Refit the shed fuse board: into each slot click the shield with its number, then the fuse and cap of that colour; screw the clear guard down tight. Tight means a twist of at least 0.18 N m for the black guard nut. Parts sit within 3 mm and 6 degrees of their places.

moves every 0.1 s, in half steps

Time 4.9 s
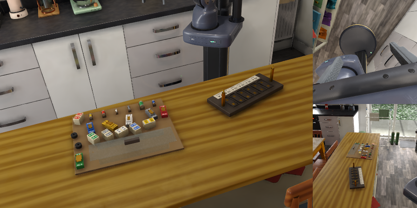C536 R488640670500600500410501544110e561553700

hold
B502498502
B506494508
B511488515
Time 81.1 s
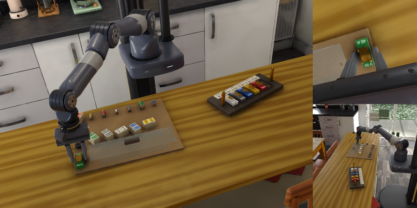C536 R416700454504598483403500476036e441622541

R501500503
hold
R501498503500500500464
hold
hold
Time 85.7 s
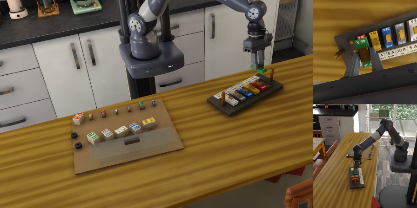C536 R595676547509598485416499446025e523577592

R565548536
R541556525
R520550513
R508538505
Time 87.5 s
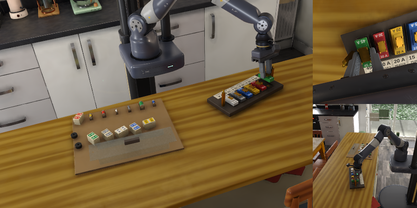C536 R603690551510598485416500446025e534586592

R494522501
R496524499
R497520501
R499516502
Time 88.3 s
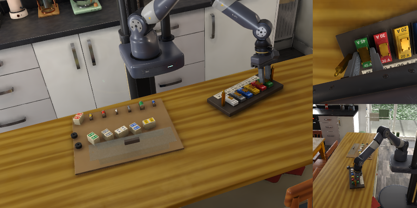C536 R603697551510598485417500445025e536589591

hold
R497516501
R497528501
R497534501
R497538501
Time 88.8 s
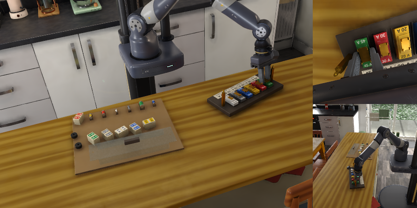C536 R603697551510598484417500445025e537590591

R497540501
R497536501502498501500
R497526501
R497512501
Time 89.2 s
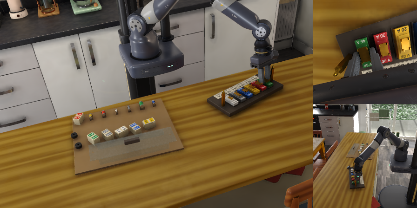C536 R603697551511598484417500445025e536590591

R497504501
R497498501
R497496501
R497494501
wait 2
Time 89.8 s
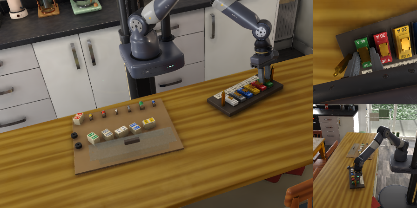C536 R603697551510598484417500445025e536589591

R497494501502498501510
R497494501502498501505
hold
hold
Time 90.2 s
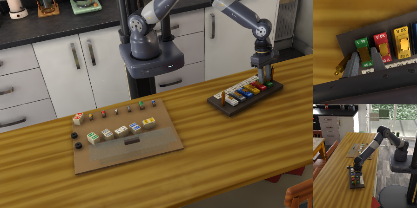C536 R603696551510598485417500444030e536589591

R497492501
R496472499
R479456498500506500500
R456448495502516501500
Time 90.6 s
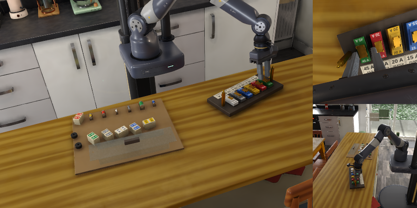C536 R600690551509598485415500447030e533586592

R431452488502524501500
R410464484502532501500
R398476484503536502500
R397484482503536502500
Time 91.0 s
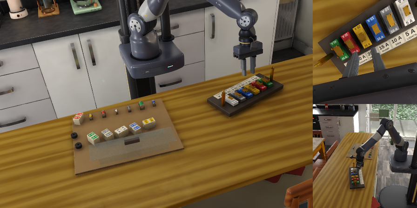C536 R580683547505599485405500470030e522575592

R397492482504536501500
R397496482504536501500
R397498482503536502500
R397500482503536502500
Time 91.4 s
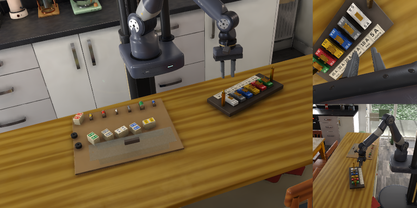C536 R558682543500599487400500497030e511569592

R397500482503536499500
R394500483503536499500
R397500482504536501500
R397500482504536501500
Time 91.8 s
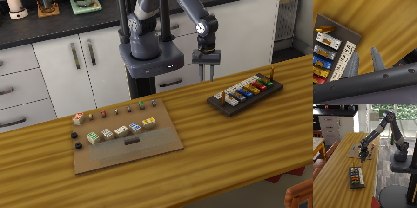C536 R535682539498600491403500525030e500565591

R396500484503536499500
R396500484502536501500
R398500484503536499500
R398502484503536499500
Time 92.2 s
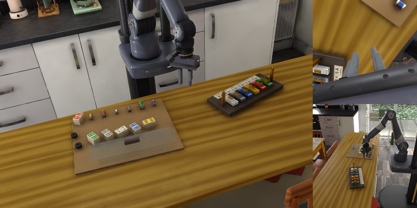C536 R512683536497600494414500551030e490562590

R397502482503536499500
R397500482503536499500
R397500482503536499500
R398500484501536498500
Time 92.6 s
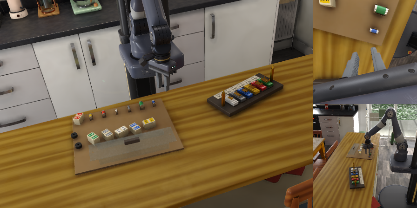C536 R490683532497600497431500572030e481561588

R398502484501536498500
R398502484501536498500
R399502482503536499500
R399504482503536499500
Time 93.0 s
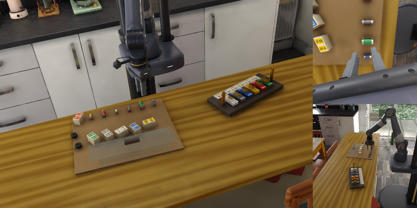C536 R468684528498600499454500589030e471562585

R400508485501534498500
R401510483499534497500
R410516484501528498500
R425520487500516500500
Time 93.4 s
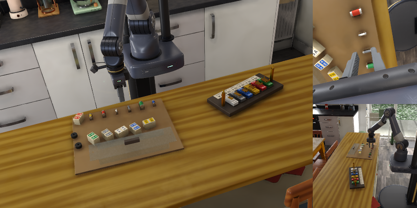C536 R447687524500600500475500597030e461566580

R446524491500508500500
R472524496
R490520501
R497508501499498502500
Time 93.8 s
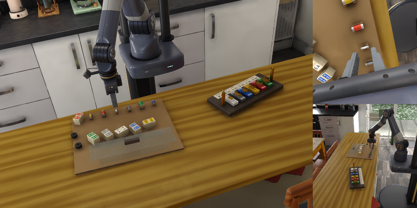C536 R442691523500600500477500597030e457569575

hold
hold
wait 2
R502500501
hold
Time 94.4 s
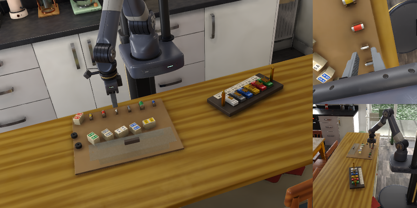C536 R442691523500600500477500597030e457569575

R502500501
hold
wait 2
R502512501
R502526501
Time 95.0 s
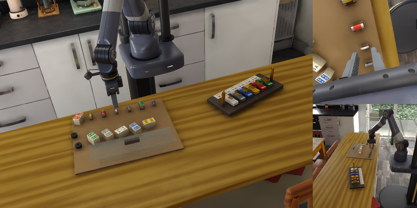C536 R442693523500600500477500597030e457569575

R500530500
R499526502
R499520502
R499514502
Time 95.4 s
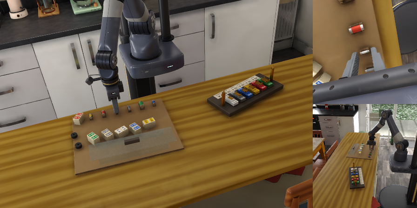C536 R442699523500600500477500597030e456572571

R500508500
R502504501
hold
hold
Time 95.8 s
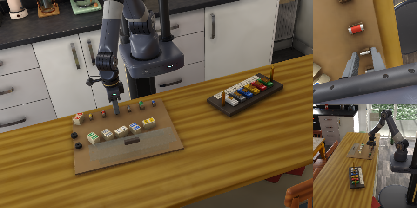C536 R442700523500600500477500597030e456573570

R499498502500500500470
hold
hold
hold
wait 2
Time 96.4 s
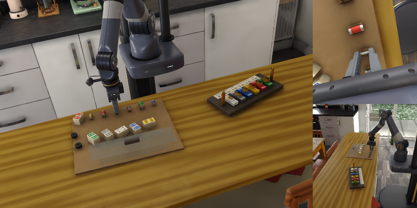C536 R442700523500600500477500597020e456573570

R502482501
R509466501
R533458500
R561458502500498500500
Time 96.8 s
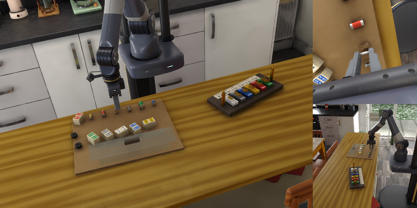C536 R445694523500600500477500597020e458570574

R585460501500496500500
R600466501500494500500
R603472500500492500500
R603474500501492498500
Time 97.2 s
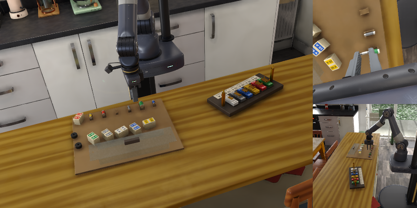C536 R466686523499600500472500596020e469565579

R603476500499490497500
R604478501498488499500
R604478501500488500500
R604478501501488498500
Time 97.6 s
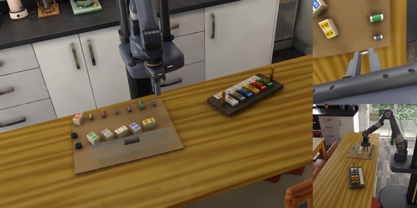C536 R489681523499600500465500594020e479564582

R604478501499486497500
R604480501501486498500
R604480501500486500500
R603480500498488499500
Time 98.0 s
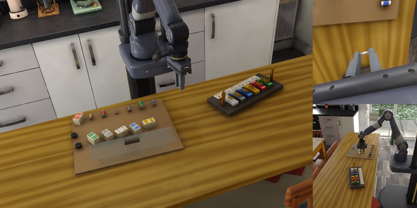C536 R512677523499600500455499589020e488565583

R603480500499490497500
R604482501501490498500
R604488501501490498500
R604494501500492500500
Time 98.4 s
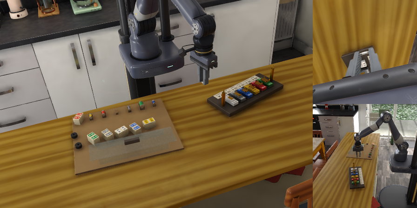C536 R536673523499600500448499585020e498568582

R602506502500494500500
R597520502
R575538502499498497500
R552550501
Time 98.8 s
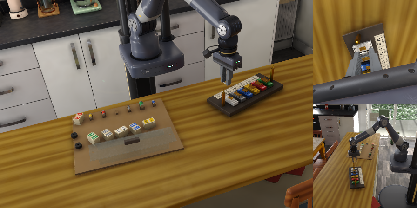C536 R557678523499600500445499584020e510576578

R526548500
R509538501
R499522502
R497510501
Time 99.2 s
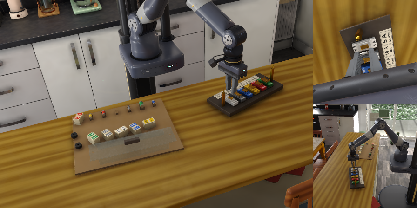C536 R561686523500600500445500584020e514580575

hold
hold
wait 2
R496498502
R494498501
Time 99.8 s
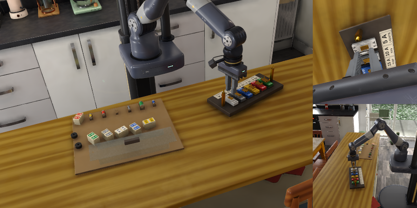C536 R560687523500600500445500584020e514580575

hold
hold
hold
R499508502
R499518502
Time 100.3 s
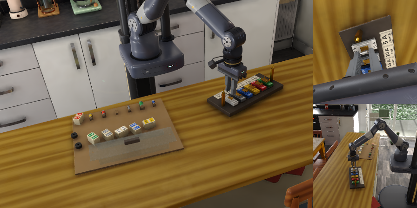C536 R560688523500600500445500584020e514581575

R500522500
R498518499
R497514501
R496510502
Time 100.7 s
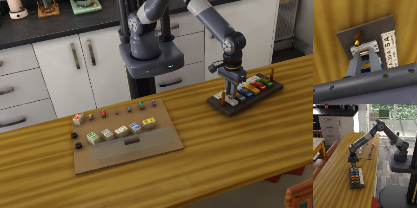C536 R560692523500600500445500584020e516583573

R499504502
R499500502500500500510
R497500501500500500507
hold
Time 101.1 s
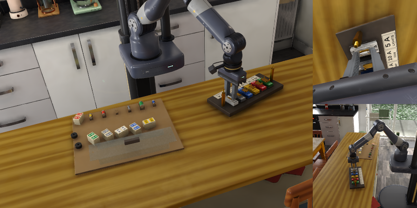C536 R560693523500600500445500584027e516583573

R497498501
R499496502
R499492502
R497486501
R497488501
